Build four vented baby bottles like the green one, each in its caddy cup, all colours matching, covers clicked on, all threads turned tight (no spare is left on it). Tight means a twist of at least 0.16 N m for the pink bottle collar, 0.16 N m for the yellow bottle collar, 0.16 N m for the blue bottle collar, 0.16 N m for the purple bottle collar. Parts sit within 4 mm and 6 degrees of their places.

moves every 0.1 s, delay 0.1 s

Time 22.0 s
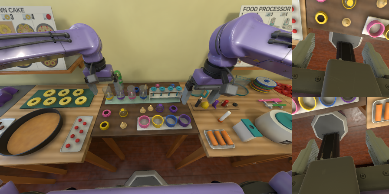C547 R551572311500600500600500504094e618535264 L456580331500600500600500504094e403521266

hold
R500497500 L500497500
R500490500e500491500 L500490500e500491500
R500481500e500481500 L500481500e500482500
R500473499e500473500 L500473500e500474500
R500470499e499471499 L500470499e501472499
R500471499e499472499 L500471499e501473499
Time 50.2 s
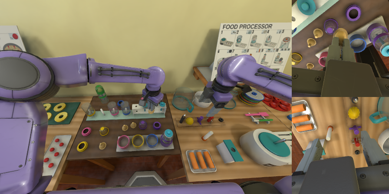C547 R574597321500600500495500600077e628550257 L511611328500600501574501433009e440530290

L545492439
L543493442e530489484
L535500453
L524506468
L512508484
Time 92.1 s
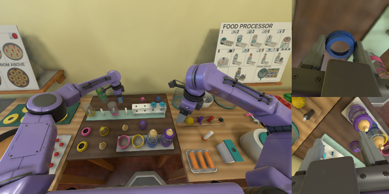C547 R544599312500600500447500415070e618573284 L452641374500600502539502408055e415570300

L542463445498453499500e490457487
L545471441498455499500e496460488
L547476440498457500500e504460488
L547478439499457500500e510459488
L548478439499457500500e516458487
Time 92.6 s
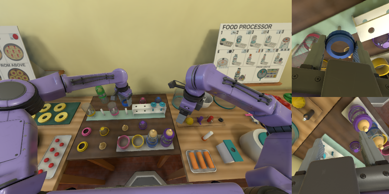C547 R544599312500600499447500415070e618573285 L470626351500600501588501453055e410551295

L547478438499457499500e521457486
L548477438499457499500e527457484
L547477439499457499500e532457481
L548477439499457499500e537457478
L547478439499457499500e540458474
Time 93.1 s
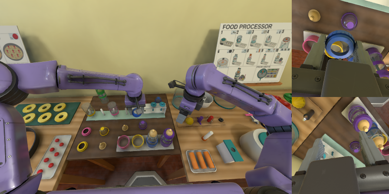C547 R544599312500600499447500415070e618573285 L490616325500600501599500515055e420532288

L548479439499457499500e543460470
L545482441499458500500e544466468
L535495455499465500500
L522508471500475500500
L510513488500486499500
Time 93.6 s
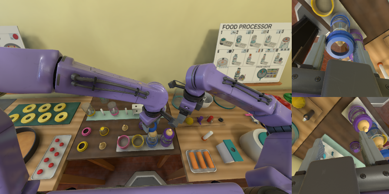C547 R544599312500600500447500415070e617573285 L508609302499600501573500568055e437516276

hold
hold
L500500499
hold
hold
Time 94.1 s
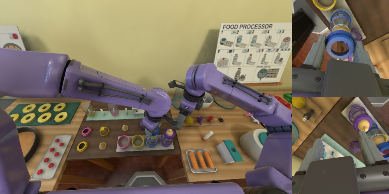C547 R544599312500600500447500415070e618573285 L510612300500600501567499574055e442515274

hold
L501512501499500500500
L502522502
L502530501e511511514
L501527501e509510512
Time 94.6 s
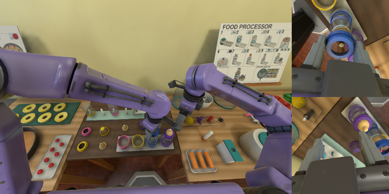C547 R544599312500600500447500415070e618573285 L510617300500600500567500574055e444516276

L500521500e507508509
L499514500e506505504
L500510500
L500508499
L500506500
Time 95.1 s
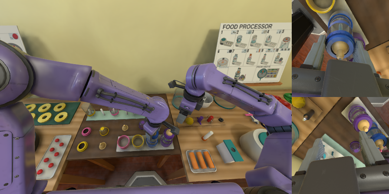C547 R544599312500600500447500415070e618573285 L510625300500600500567500574055e447519279

hold
hold
hold
L500501500500500500513
hold
hold
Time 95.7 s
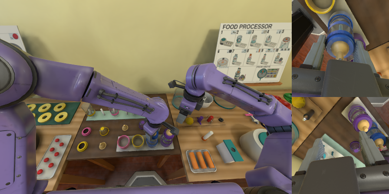C547 R544599312500600500447500415070e618573285 L510625300500600500567500574067e447519280

hold
L500492499
L500478500500500499500
L499471500498497492500
L496475501496492481500
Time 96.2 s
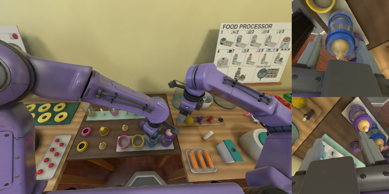C547 R544599312500600500447500415070e618573285 L510623300500600500567500574068e446518279

L491488500494487471500e430509505
L486499502492485466500
L484505502490485465500
L483507502488486465500
R494502497500495500497 L485508502487487465517
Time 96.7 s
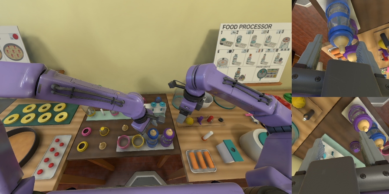C547 R544599312500600500447500415070e618573285 L507618300539592495550484585068e419523280

R481506493500485500497 L485509502486488465500
R463511487500472500500 L486511502484489465500e426596489
R446516482500460500500e463513535 L487515502483490466500e438602481
R437520478500453500500e452516539 L489521501482491466500e455600477
R434522477500450500500e443521538 L493527501481492467500e473587478
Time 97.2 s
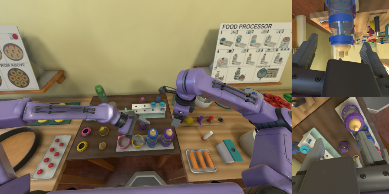C547 R531603307500600500478500402067e606577295 L501623301584554488523485596085e382565276

R443522479500456501500 L505529499483494469500e494576489
R457522484500467501500 L525528497486496475500
R474518491500480501500e476519509 L539522495491497483500
R489511496 L543515494495499491500
L534508495
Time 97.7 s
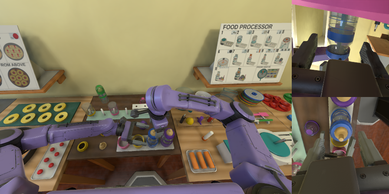C547 R512612300500600500530500404067e591585304 L506633301598517487513499599085e383589275

L520503496
L507500498500500500468
hold
hold
hold
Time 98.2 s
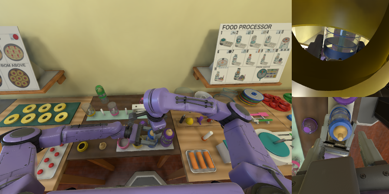C547 R510613300500600500532500405067e589586304 L514636300598514487513500599058e388595279

L501500499
L501500499500500500494
hold
hold
R500504500500489500500
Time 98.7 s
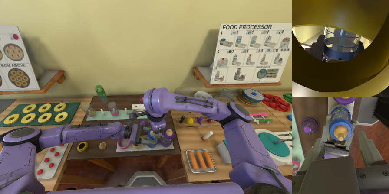C547 R510613300500600500532500405067e590586304 L514636299598514487513500599058e388595279

R500509500501478500500
R500518499501472500500
R500526499500475500500
R501530499500484500500
R501528500
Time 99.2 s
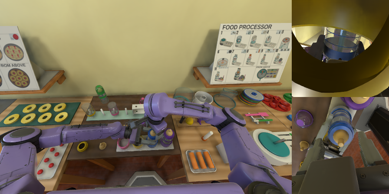C547 R510619300500600500558500419067e589593302 L514636299598514487513500599058e388595279

R500519499
R500509500500500500480
hold
R500500500
hold
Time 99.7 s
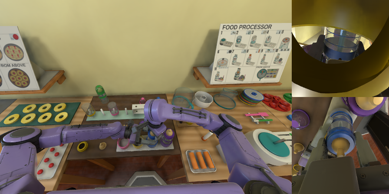C547 R510626300500600500562500421055e589601299 L514636299598514487513501599058e388595279

R500500500500503500500
R500501500500514500500e500498501
R500502500500529500490
R500502500500547500500
R500502500500560500500e507479505
R500502500500568500500
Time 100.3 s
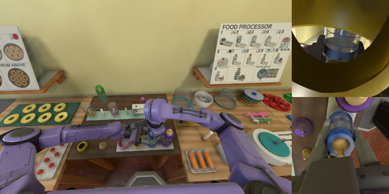C547 R510625300500600500537500407055e590598300 L514635299598514487513500599058e388595279

R500502500500571500500e507477504
R500502500500571500500
R500502500500571501500e506477502
R500502500500571501500
R500502500500571501500e506476501
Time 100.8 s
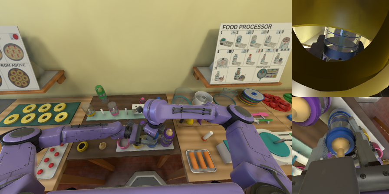C547 R510626300500600500440500420055e593587302 L514635299598514487513500599058e388594279

R500502500500571500500
R500502500500571501500e502476501
R500502500500571501500e502477501
R500502500500571501500
R500502500500570501500e501479499
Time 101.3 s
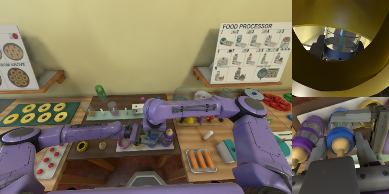C547 R510625300501600501401500513055e594574303 L514634299598514487513500599058e388594280

R500502500500570501500
R500502500500570501500e500480498
R500502500500571501500
R500502500501571501500e499477497
R500502500501571501500
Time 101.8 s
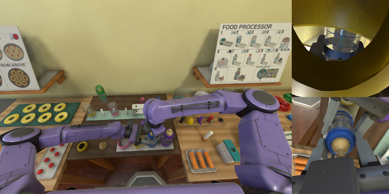C547 R511626300500600500462500593055e594565302 L514635299598514487513500599058e388594279

R500502500501570500500e497478497
R500502501500570500500
R500502501500570500500e495478496
R500502501501568500500
R500502500501559500500e494479495
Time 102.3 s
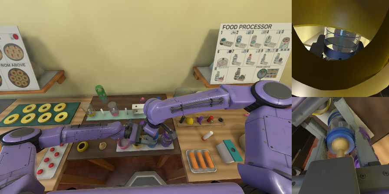C547 R510626300500600499562501578055e593555301 L514635299598514487513500599058e388595279

R500502500501545500500
R500502500500527500500
hold
R500502500500504500500
hold
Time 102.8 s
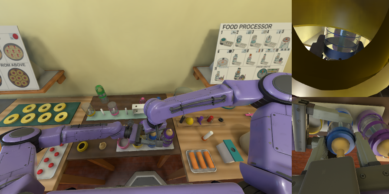C547 R510626300500600500596500528055e591547299 L514635299598514487513500599058e388594279

hold
R500502500500499500511
hold
hold
hold
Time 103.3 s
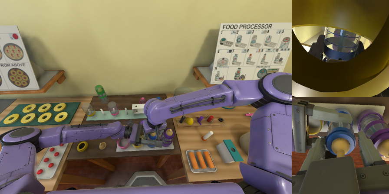C547 R510626300500600500596500527066e591547299 L514635299598514487513500599058e388594279

R500500500500498500500
R500500500500486500500e502507502
R500500500500471500500
R500499500500453500500e505519505
R501499500501441499500
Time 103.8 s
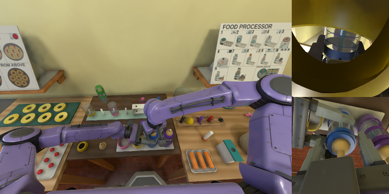C547 R510626300500600500589500546066e592549299 L514635299598514487513501599058e388595279

R500500500500434499500e506525506
R500500500500431500500
R500500500500430500500e504527504
R500500500500430500500e504526504
R500500500501431499500
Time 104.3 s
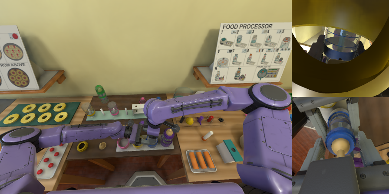C547 R510626300500600500509500600066e594559301 L514635299598514487513501599058e388594279

R500500500500431499500e500526504
R500500500500431500500
R500500500500430500500e502527501
R500500500500430500500
R500500500500430500500e500526500
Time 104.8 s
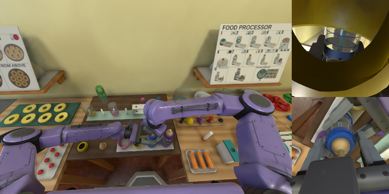C547 R510626300500600500419500558066e594570303 L514635299598514487513500599058e388594279

R500499500500431500500e498526500
R500500500500431500500
R500501499501431500500e497527499
R500499500501430500500
R500500500500431500500e494526498
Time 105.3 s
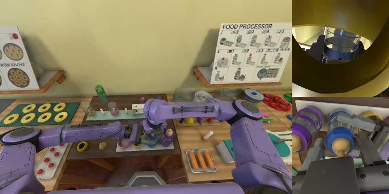C547 R510626300500600500409500459066e594581302 L514635299598514487513500599058e388595279

R500500500500433499500
R500500500500443499500e495523498
R500500500500455500481
R500500500500474500500
R500500500500488500500
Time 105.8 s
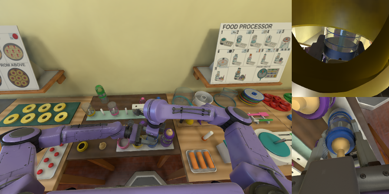C547 R510626300500600500473500404055e592591302 L514635299598514487513500599058e388595279

hold
R500500500500502500500
R500501500500514500490
R500501500500530500500e503491501
R500501500500548500500
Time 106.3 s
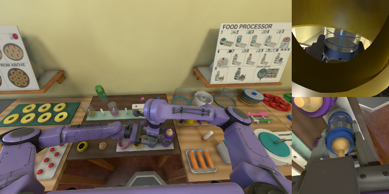C547 R510626300500600500470500404054e592591302 L514635299598514487513500599058e388595279

R500502500500560500500e506481502
R500502500500567500500
R500501500500570500500e505476502
R500501500500571500500
R500502500500571501500e504477500
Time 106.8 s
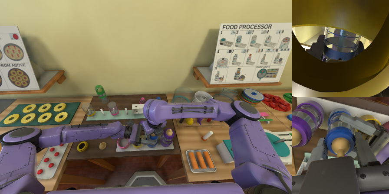C547 R510626300500600500406500466054e593582303 L514635299598514487513500599058e388594279

R500502500500570501500
R500502500500570501500e502478499
R500502500500570500500e500479500
R500502500500571500500
R500502500500571501500e498478498
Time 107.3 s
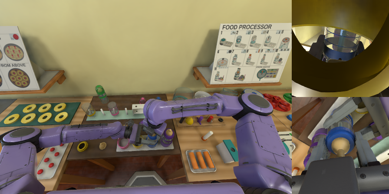C547 R511627300500600500424500565054e594572303 L514636299598514487513500599058e388595279

R500502500501571501500
R500502500501570501500e497479497
R500501500500570500500
R500502501500570500500e495478497
R500502500501570500500
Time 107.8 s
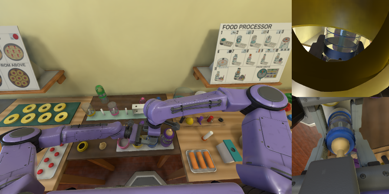C547 R511626300500600500519500598054e594561302 L514635299598514487513500599058e388595279

R500502500501570500500e495476495
R500502500501571500500e494474494
R500502501500571500500e493476494
R500502501500571500500e492474493
R500502500501570500500e491474493
